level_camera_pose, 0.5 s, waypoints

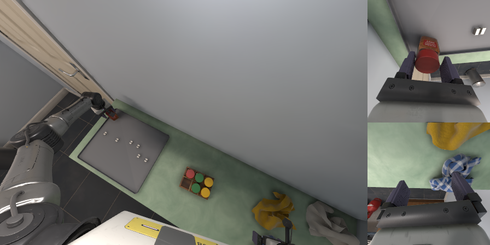R 358 714 -266, 0 100 0, 97 0 -26, 94. L -499 799 383, 0 100 0, -71 0 -70, 57. Base. Head 15 69. Camera 883, 0 93 36, 100 0 0
R589679184500600500597500474094 L375700346500600500429500430057 B500500500 E500500

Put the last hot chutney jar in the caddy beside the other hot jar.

L373700346500600500502500400057
